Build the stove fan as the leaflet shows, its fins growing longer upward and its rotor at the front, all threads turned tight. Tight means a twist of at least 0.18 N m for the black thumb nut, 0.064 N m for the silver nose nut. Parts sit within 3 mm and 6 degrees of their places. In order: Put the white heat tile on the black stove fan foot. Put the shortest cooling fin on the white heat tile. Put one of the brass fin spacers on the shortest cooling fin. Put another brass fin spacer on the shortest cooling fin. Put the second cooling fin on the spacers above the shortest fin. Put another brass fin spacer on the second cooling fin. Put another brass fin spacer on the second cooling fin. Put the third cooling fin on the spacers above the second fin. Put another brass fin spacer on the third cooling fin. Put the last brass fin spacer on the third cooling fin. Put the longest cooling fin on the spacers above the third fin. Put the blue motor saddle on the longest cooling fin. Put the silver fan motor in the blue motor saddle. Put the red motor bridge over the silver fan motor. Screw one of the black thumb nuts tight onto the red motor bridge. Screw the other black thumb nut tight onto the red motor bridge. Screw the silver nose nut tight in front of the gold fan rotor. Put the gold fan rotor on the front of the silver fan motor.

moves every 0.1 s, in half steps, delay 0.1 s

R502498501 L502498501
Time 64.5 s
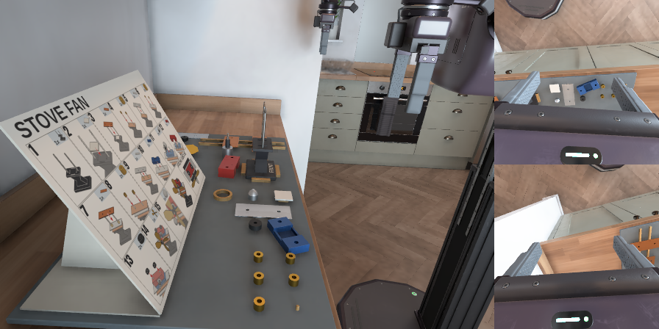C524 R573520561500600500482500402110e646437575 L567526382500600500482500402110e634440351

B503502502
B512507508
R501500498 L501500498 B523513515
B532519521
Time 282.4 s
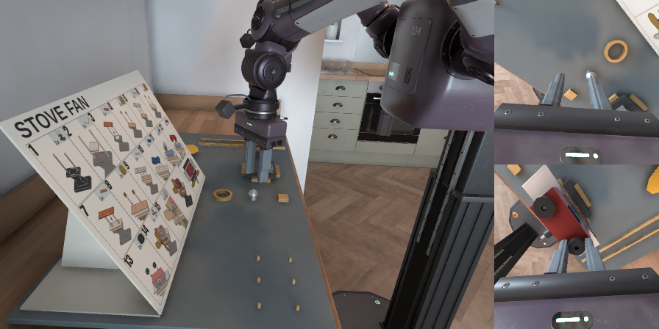C524 R515546456500600500423500564025e557454516 L509572400499600500443500582036e555475347

R502500501499610502500e484522504
R502500501501612502500e492508498
R502500501502612501500e495504494
R502500501502612501500e498502493
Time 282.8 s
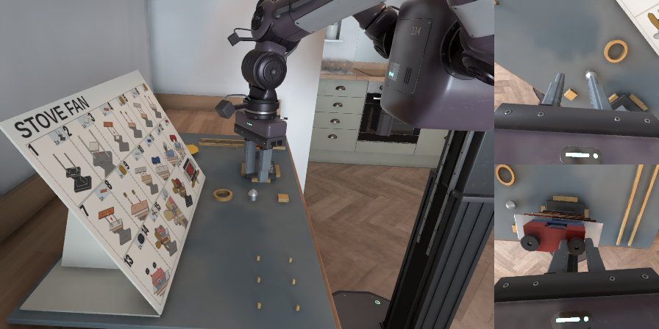C524 R515546456500600500498500600025e555458518 L509572400499600500443500582036e555475347

R502500501502612501500e498502493
R502500501502612501500e500498492
R502500501502612501500e496502493
R502500501502612501500e498500493
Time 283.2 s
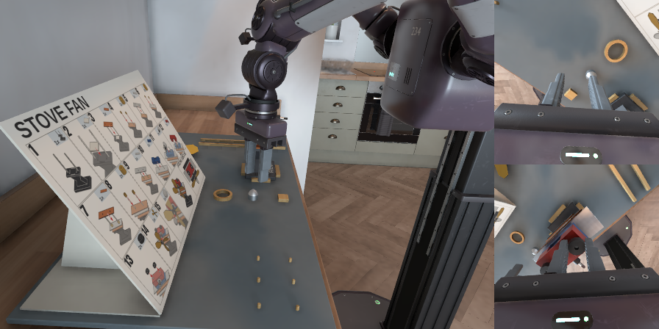C524 R515546456500600500574500567025e555458518 L509572400499600500443500582036e555475347

R502500501500614500500e495504494
R502500501500612500500e498500493
R502500501500612500500e495502494
R502500501500612500500e498500493
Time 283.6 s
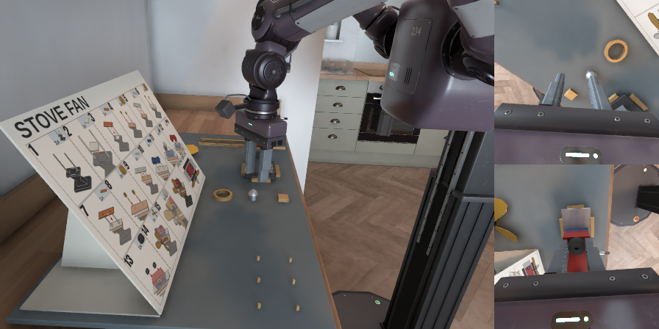C524 R515546456500600501599500488025e555458518 L509572400499600500443500582036e555475347

R502500501500602500500
R502500501500560500500
R502500501500520500500
hold
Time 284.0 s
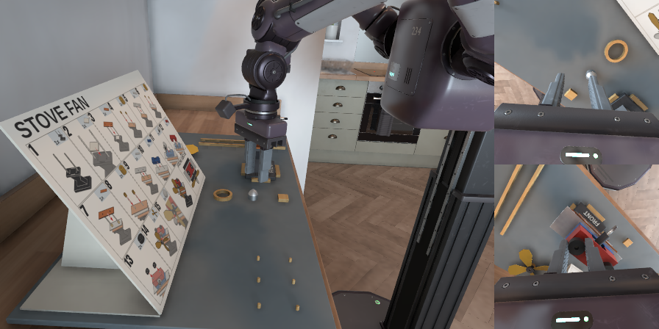C524 R515546456501600500569500428025e554459518 L509572400499600500443500582036e555475347

hold
R502500501500498500510
R502500501500498500507
hold
hold
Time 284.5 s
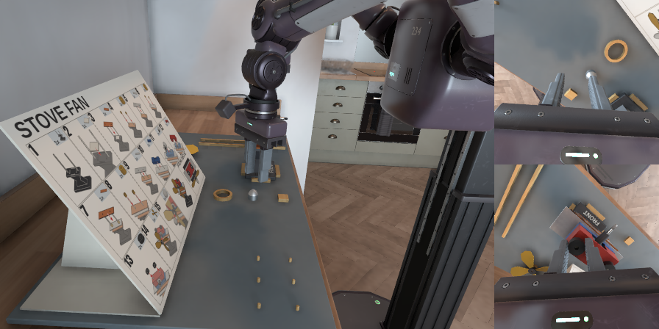C524 R515546456501600500568500427029e554459518 L509572400499600500443500582036e555475347

R504500501500490500500
R504500501500448500500e508486488
R503498503500406500500
R503496503500390500500
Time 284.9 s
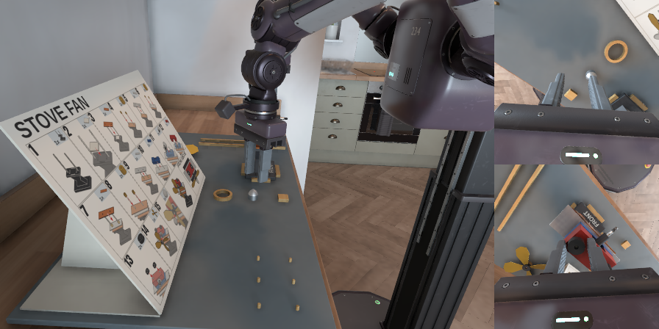C524 R515546456501600501580500440032e554458517 L509572400499600500443500582036e555475347

R502498501500388500500e515476484
R502500501500388500500
R501500502500388500500
R501498502500388500500e518478482
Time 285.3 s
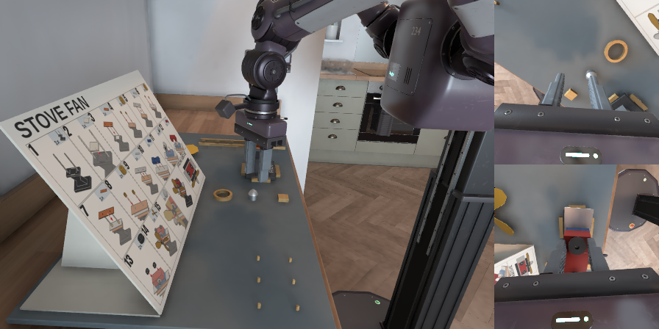C524 R515546456500600501598499520032e558452515 L509572400499600500443500582036e555475347

R503498503500388500500
R504498501498388499500e520478481
R504498501498388499500
R501498502500388500500e508490488
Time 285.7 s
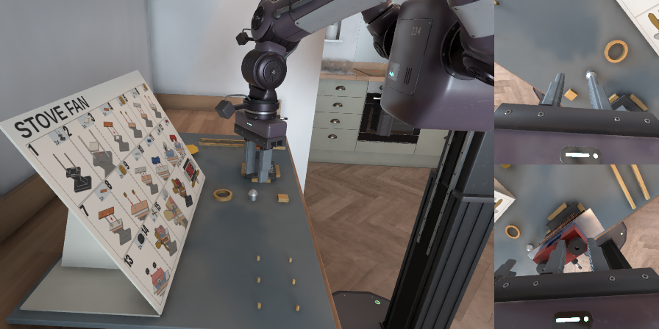C524 R515546456500600501548499588032e563447511 L509572400499600500443500582036e555475347

R501500502500388500500e497502497
R502500501498388499500e496504499
R501500502498388499500e498502499
R503498503500388500500e496504501
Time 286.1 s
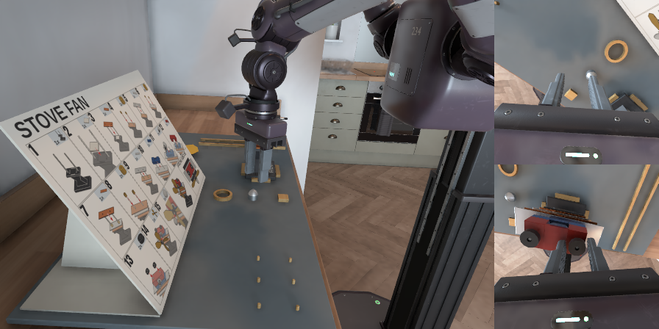C524 R515546456500600500465500594032e564446510 L509572400499600500443500582036e555475347

R504498501500388500500e494504498
R504498501500388500500e497502495
R502498501500388500500e497502497
R501500502500388500500e494504498
